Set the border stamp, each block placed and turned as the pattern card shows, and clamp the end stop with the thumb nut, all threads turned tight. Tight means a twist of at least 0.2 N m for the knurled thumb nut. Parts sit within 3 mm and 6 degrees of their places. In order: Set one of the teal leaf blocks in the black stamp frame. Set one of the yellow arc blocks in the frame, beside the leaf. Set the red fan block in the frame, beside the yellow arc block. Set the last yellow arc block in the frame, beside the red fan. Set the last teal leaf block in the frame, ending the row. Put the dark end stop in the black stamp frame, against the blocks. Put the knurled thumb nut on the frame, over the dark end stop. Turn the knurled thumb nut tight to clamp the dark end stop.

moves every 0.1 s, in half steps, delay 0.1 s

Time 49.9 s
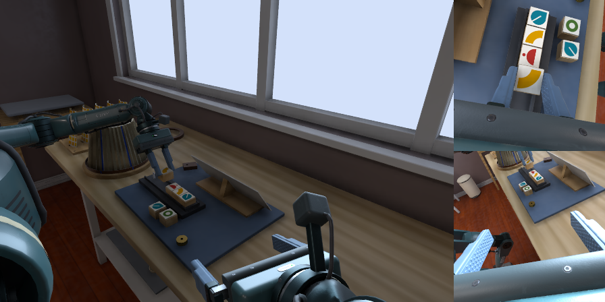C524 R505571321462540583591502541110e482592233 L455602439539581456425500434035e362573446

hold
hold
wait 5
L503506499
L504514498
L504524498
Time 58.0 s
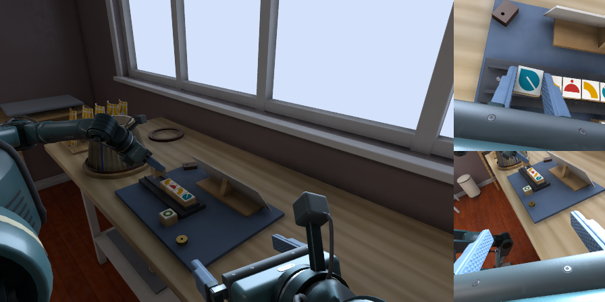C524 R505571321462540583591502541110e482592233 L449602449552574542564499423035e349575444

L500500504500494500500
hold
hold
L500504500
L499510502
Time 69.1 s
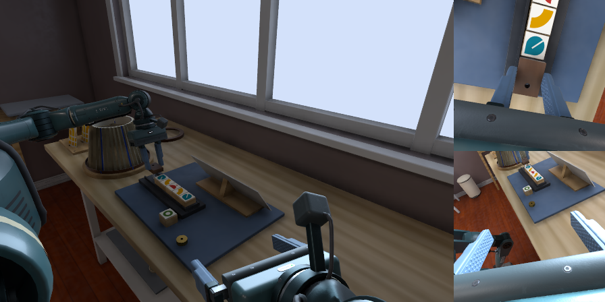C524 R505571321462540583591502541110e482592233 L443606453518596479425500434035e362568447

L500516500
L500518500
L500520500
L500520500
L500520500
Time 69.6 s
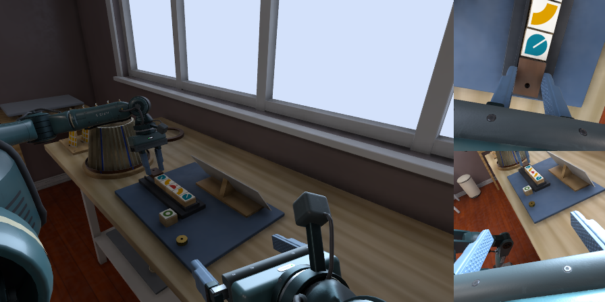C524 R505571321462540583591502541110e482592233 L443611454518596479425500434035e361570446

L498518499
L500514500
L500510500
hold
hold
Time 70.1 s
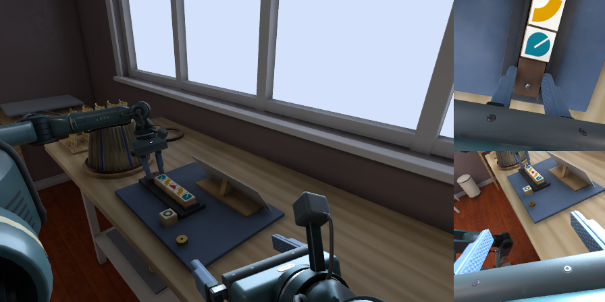C524 R505571321462540583591502541110e482592233 L443614454518596479425500434035e361571446

L500504500499500502510
L500504500499500502509
hold
hold
L502500501
L502490501
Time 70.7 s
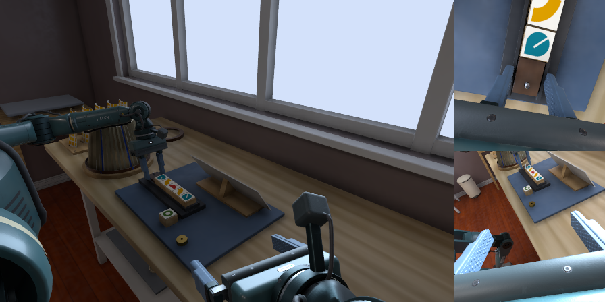C524 R505571321462540583591502541110e482592233 L443614453518596479425500434044e361571446

L504476493500498500496
L509462480502496501500
L520462458502492504500
L530468437506486506500
L536478419508482507500
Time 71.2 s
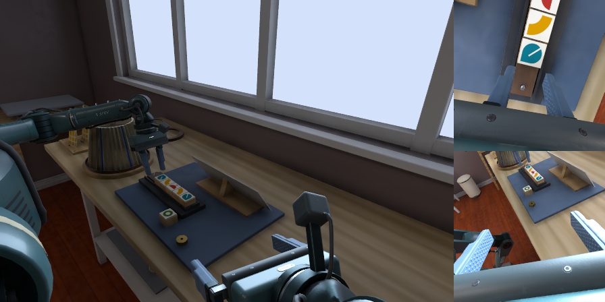C524 R505571321462540583591502541110e482592233 L446606447517597481428499430040e365569447

L540482412508482507500
L542488409507480509500
L542494409507480509500
L542498409505480507500e571496486
L542500409505480507500e576492482
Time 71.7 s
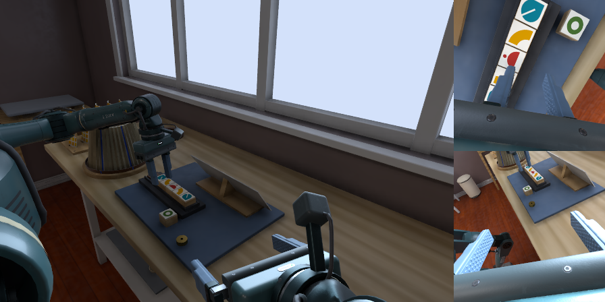C524 R505571321462540583591502541110e482592233 L457603423512599491442499419040e382568445

L541502410505480507500
L539506414505482507500
L537510417505482507500
L535518421505482507500
L534520427503484506500e562486465
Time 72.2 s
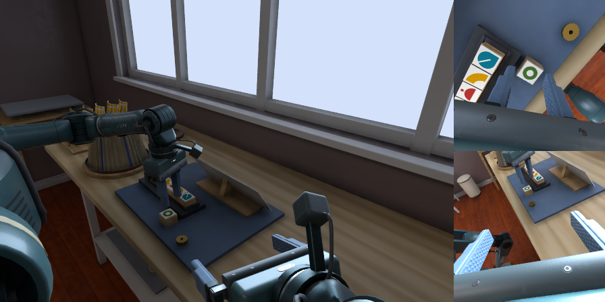C524 R505571321462540583591502541110e482592233 L468605399505600497457500410040e403568436

L530520434503486506500e559482463
L525516445501488505500e549496464
L518512462501492503500e531502474
L509508480502496501500
L503502490500498500500
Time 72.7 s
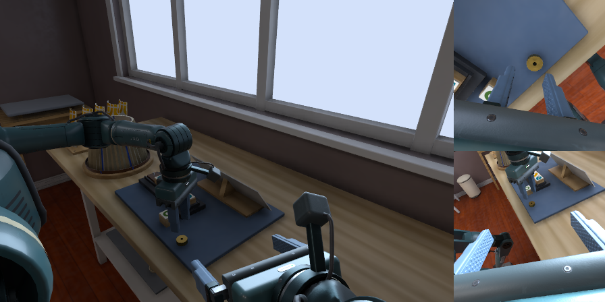C524 R505571321462540583591502541110e482592233 L474609385500600499467499406040e413566429

L501500498
hold
hold
L500508500
L498518499
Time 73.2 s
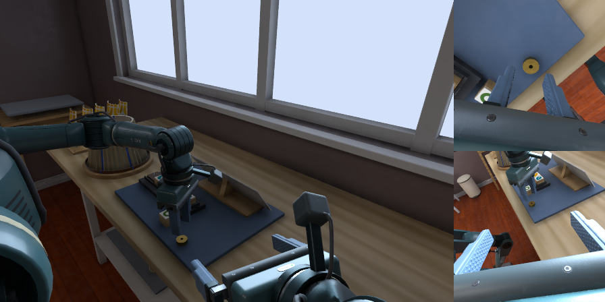C524 R505571321462540583591502541110e482592233 L474609384500600499468499405040e414566428

L498528499
L499536497
L498536499
L498532499
L498522499
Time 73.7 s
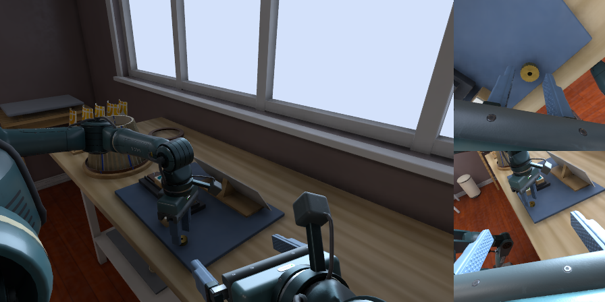C524 R505571321462540583591502541110e482592233 L474618383500600499468499405040e413570428

L500514500
L500506500
hold
L500500500501500498496
hold
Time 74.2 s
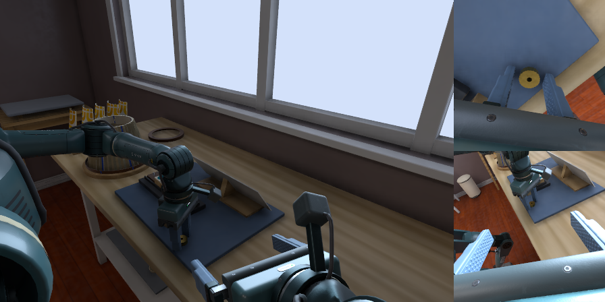C524 R505571321462540583591502541110e482592233 L474620383500600499468500405039e413571428

L500500500500500500496
hold
L500500500498500499496
hold
L500500500500500500496
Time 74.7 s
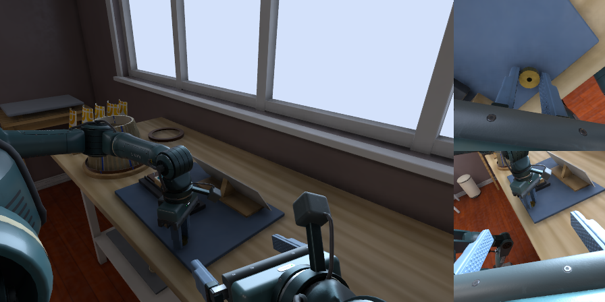C524 R505571321462540583591502541110e482592233 L474621383501600499468499405028e413571428

hold
L500500500500500500496
hold
L500498500500500500496
L500490500
L500478500
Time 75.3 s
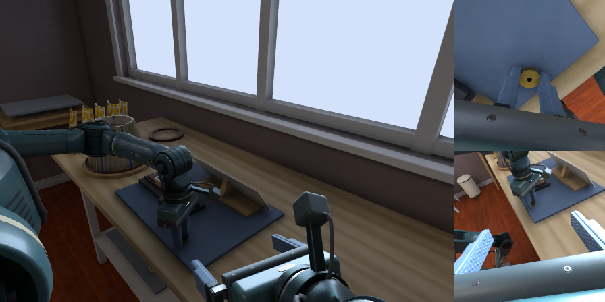C524 R505571321462540583591502541110e482592233 L474620383501600499468499405026e413571428

L497462510500496500500
L491450523500492500500
L480450546500482500500
L468456567499474502500
L460464583499468502500
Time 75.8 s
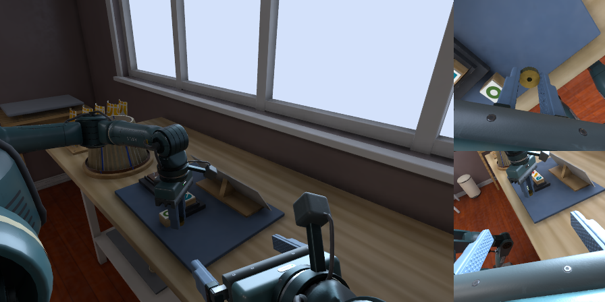C524 R505571321462540583591502541110e482592233 L470608393501600499480499402026e407565434

L457470593501464503500
L456480595500462500500
L453490595500462500500
L453496595502464501500
L454498598501464503500
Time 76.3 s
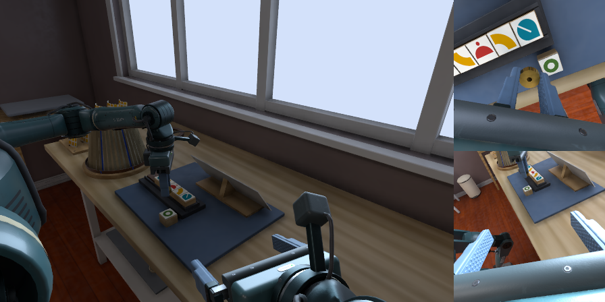C524 R505571321462540583591502541110e482592233 L457603419501600499515499401026e388563444

L456502595499464502500
L457504593500464500500
L461508586502466501500
L461510582502468501500
L464510577500470500500
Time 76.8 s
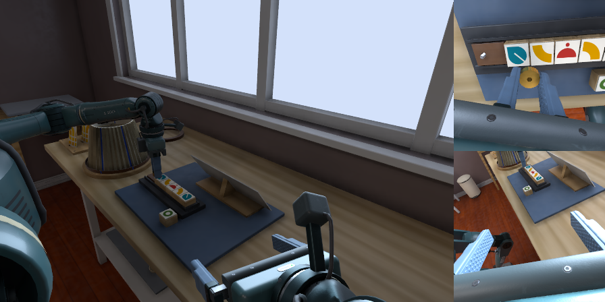C524 R505571321462540583591502541110e482592233 L446605443501600499546499411026e372563447

L467510571500472500500
L476508553500480500500
L485504533500484500500
L494502515502468501500
L498500503502446501500
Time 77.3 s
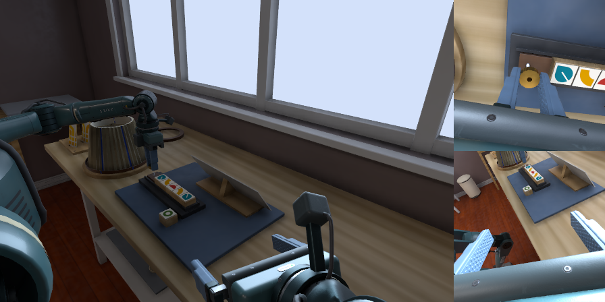C524 R505571321462540583591502541110e482592233 L440606456501600499567499425026e366563448

L500500500500424500500
L500500500500408500500
L500500500502398501500
L501500498502398501500
L501500498500398500500
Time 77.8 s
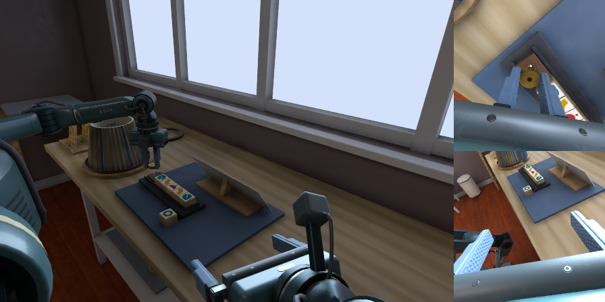C524 R505571321462540583591502541110e482592233 L440607456501600500600499500026e367565447

L500500500500396500500
L500498500500396500500
L500498500500400500500
L498500499499414502500
L500500500499434502500
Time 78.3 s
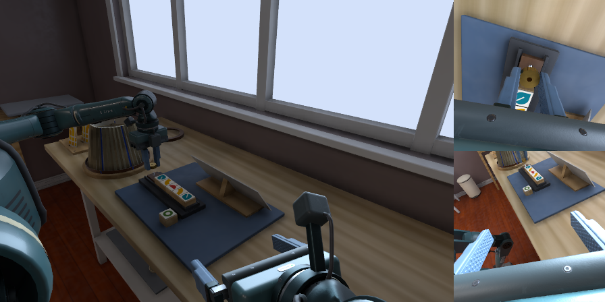C524 R505571321462540583591502541110e482592233 L440606455501600499560500580026e367566447

L500500500500462500500
L500500500
hold
hold
L500502500
L502504501
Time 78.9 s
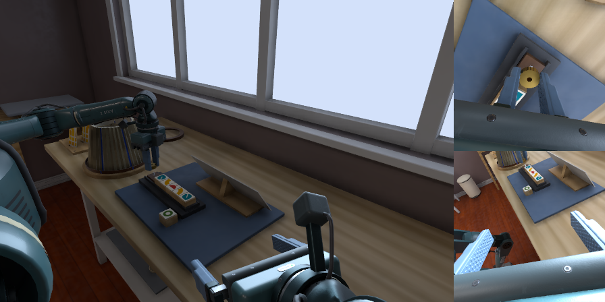C524 R505571321462540583591502541110e482592233 L440607455501600499546500589026e367566447

L502510501
L500514500
L500516500
L500516500
L500514500
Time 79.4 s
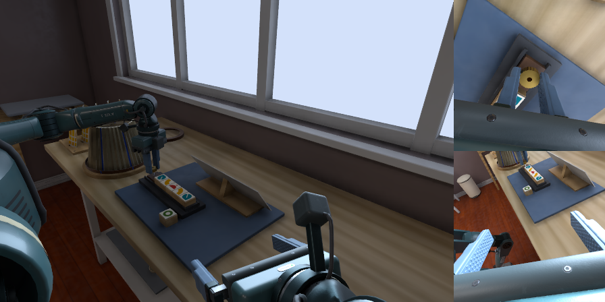C524 R505571321462540583591502541110e482592233 L441610456501600499546501589026e367568447

L500512500
L500510500
L498506499500504500500
L498504499500528500500
L498504499500558500505e495492501
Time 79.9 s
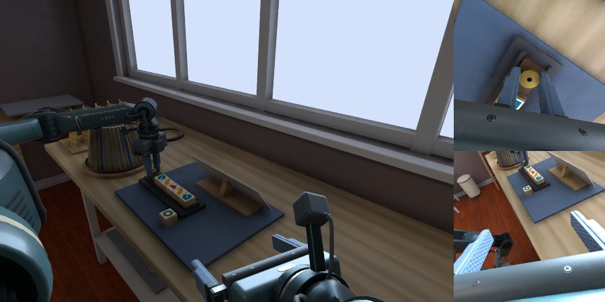C524 R505571321462540583591502541110e482592233 L441612456501600499554500584026e366568447

L498504499500584500500
L498504499500602500500
L498504499500608500500
L497504498500610500500
L496504500500612500500
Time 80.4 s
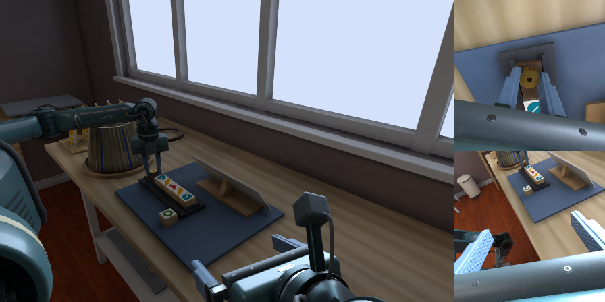C524 R505571321462540583591502541110e482592233 L441612456502600500599498510026e366567447

L497504501500610500500
L497504501500610500500
L497504501500610500500
L497504501500610500500
L497504501500610500500
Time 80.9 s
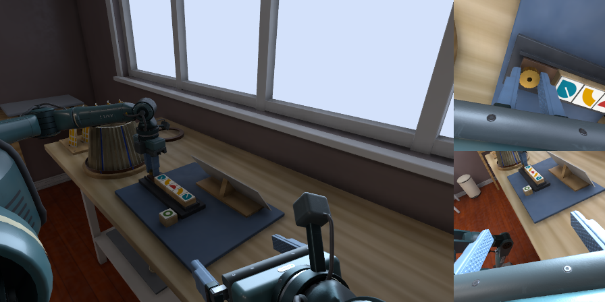C524 R505571321462540583591502541110e482592233 L440612456502600499560498420025e365566447

L497504501500608500500
L497504501500610500500
L497504501500610500500
L497504501500610500500
L497504501500610500500
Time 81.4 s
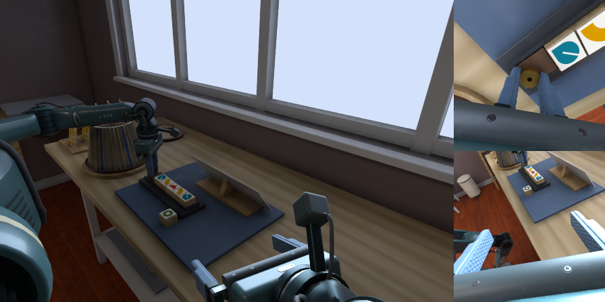C524 R505571321462540583591502541110e482592233 L440612456502600499465500407025e365565447

L499504502502610501500
L499504502502610501500
L499504502500610500500
L498504499500610500500
L498504499500610500500
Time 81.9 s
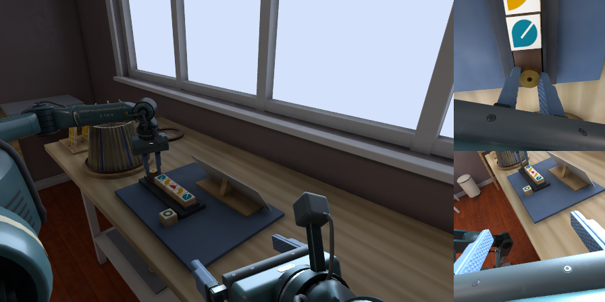C524 R505571321462540583591502541110e482592233 L441612456502600499402501481025e366564447

L498504499500610500500e499488502
L498504499500610500500
L498504499500610500500
L498504499500608500500
L498504499500594500500
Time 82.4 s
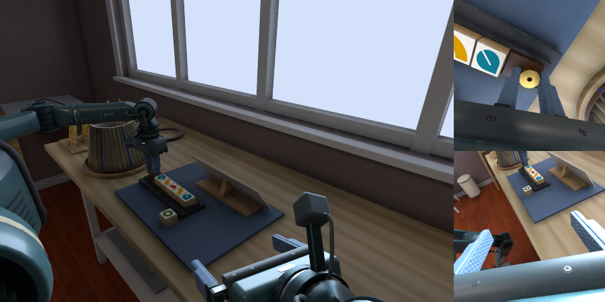C524 R505571321462540583591502541110e482592233 L441612456502600499432502573025e366562448

L498504499500576500500
L497504501499544502500
L497504501499516502500
hold
hold
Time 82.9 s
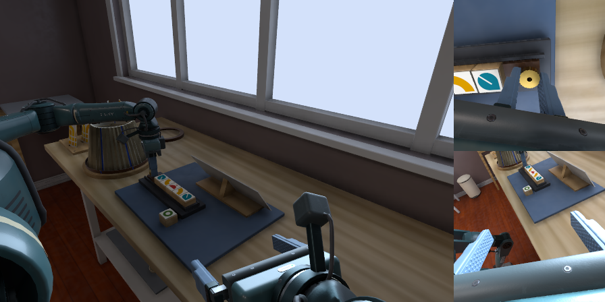C524 R505571321462540583591502541110e482592233 L441612456502600499462501592025e366562448

L497504501500500500510
L497504501500500500509
hold
hold
L500498500500496500500
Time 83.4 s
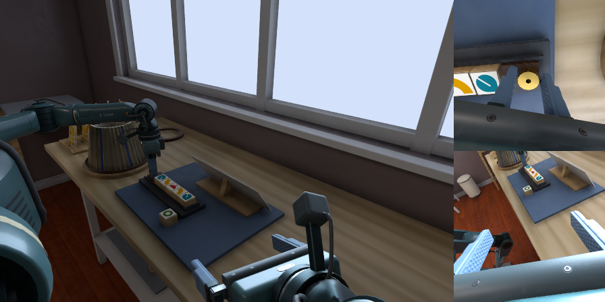C524 R505571321462540583591502541110e482592233 L441613456501600499462501592034e365562448

L500498500500472500500
L501498498500444500500
L501498498499420502500
L500498500499404502500
L500498500500398500500
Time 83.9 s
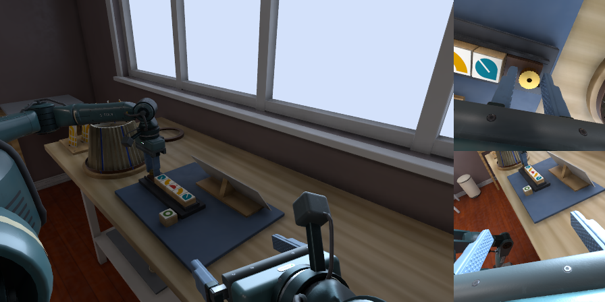C524 R505571321462540583591502541110e482592233 L441612456501600499424502565034e366562448

L500500500500396500500
L500500500500396500500
L500500500499396502500
L500500500499396502500
L501500498500396500500
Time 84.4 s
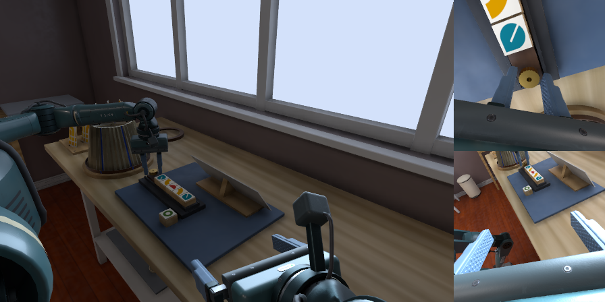C524 R505571321462540583591502541110e482592233 L441612456501600499407501464034e366564447

L501500498500396500500e500498500
L500500500500396500500
L499500502500396500500
L500502500499396502500
L500500500499396502500
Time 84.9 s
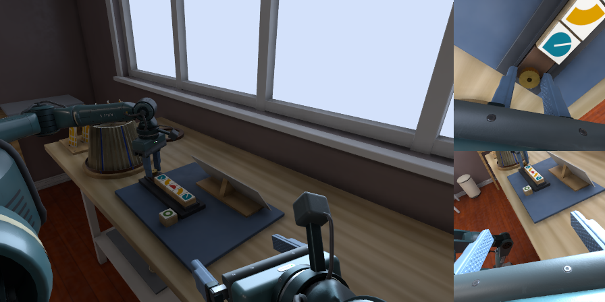C524 R505571321462540583591502541110e482592233 L441612456501600499477499403034e366564447

L500500500502396501500
L500500500502396501500
L500500500500396500500
L500500500500394500500
L500500500499396502500
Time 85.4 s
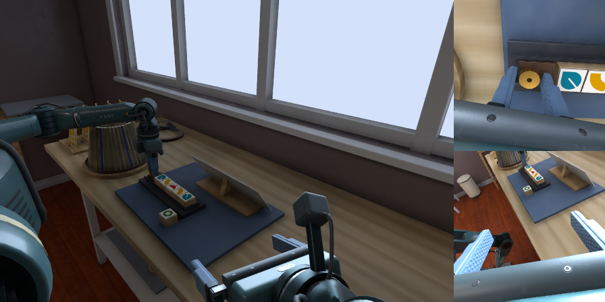C524 R505571321462540583591502541110e482592233 L441612456502600499561498420034e366566447

L501500498499396502500e500500500
L500500500500396500500
L499500502500396500500
L500500500500396500500
L502500501499396502500
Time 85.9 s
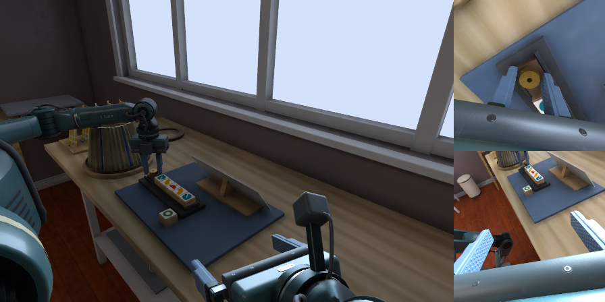C524 R505571321462540583591502541110e482592233 L441612456502600499600498506034e366566447

L500500500499396502500
L500500500499396502500
L500500500502398501500
L500500500502410501500
L500500500500430500500e500500500
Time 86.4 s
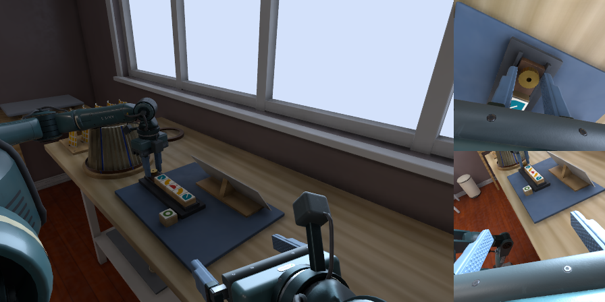C524 R505571321462540583591502541110e482592233 L441612456501600499546500589034e366568447

L500500500500460500500
hold
hold
hold
L500500500500500500466
hold
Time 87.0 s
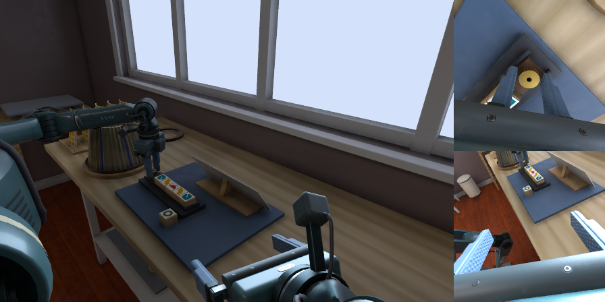C524 R505571321462540583591502541110e482592233 L441612456501600499530500595034e366568447

hold
hold
L500500500500516500500
L500500500500542500500
L500500500500570500500
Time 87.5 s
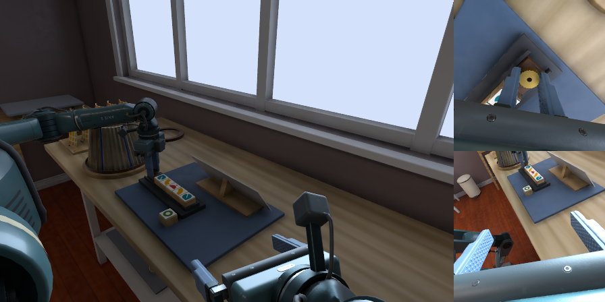C524 R505571321462540583591502541110e482592233 L441612456501600499538500592025e366568447

L500500500498590499500
L500500500498600499500
L500500500500604500500
L500500500501604498500
L500500500501604498500
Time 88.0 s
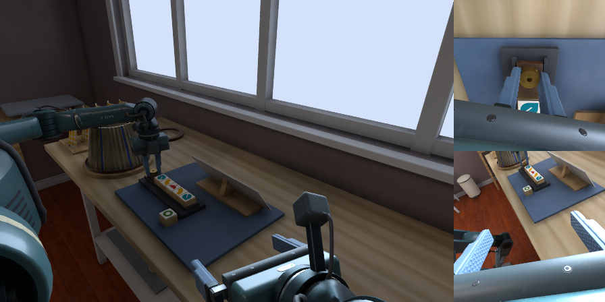C524 R505571321462540583591502541110e482592233 L441612456501600499595499530025e366567447

L500500500500604500500
L500500500500602500500
L500500500501604498500
L500500500499604497500
L500500500498604499500
